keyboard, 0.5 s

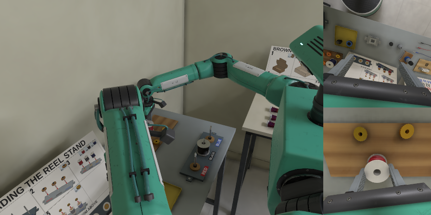R -97 789 1046, -1 100 0, -30 0 -95, 53. L -86 476 420, 0 100 0, -37 0 -93, 110. Base. Camera 1644, -2 55 83, 100 3 0

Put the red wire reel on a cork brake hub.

R> d7 r46 s9 x9
